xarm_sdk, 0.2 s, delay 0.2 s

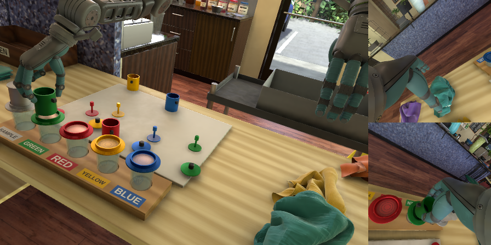R 675 -388 158, -1 -1 -100, 94 -34 -1, 44, tips 15 17 124, 24 75 126, 6 76 125, -10 43 55. L 596 207 323, 0 0 -100, -100 0 0, 96, tips 15 12 123, 21 -106 124, 4 -106 125, -13 -107 122. Camera 1085 153 471, -81 -32 -49, -44 88 15
right.set_servo_cartesian([674.8, -387.9, 157.9, -179.7, 0.5, 69.8])
right.set_gripper_position(386)
right.move_thumb(15.2, 16.6, 124.5)
right.move_index(23.7, 74.8, 125.5)
right.move_middle(6.2, 75.6, 125.0)
right.move_ring(-9.9, 42.8, 55.3)
left.set_servo_cartesian([596.0, 206.5, 323.2, 179.9, 0.0, -90.0])
left.set_gripper_position(850)
left.move_thumb(15.1, 12.0, 123.1)
left.move_index(21.1, -105.7, 124.2)
left.move_middle(4.0, -106.2, 125.3)
left.move_ring(-12.5, -106.9, 121.6)

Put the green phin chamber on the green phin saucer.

right.set_servo_cartesian([674.5, -384.9, 150.9, -179.8, 0.5, 68.1])
right.set_gripper_position(254)
right.move_thumb(16.2, 30.7, 122.5)
right.move_index(22.8, 67.2, 124.3)
right.move_middle(6.1, 68.2, 123.1)
right.move_ring(-9.9, 42.4, 55.5)
left.set_servo_cartesian([596.1, 206.4, 323.5, 179.9, 0.0, -90.0])
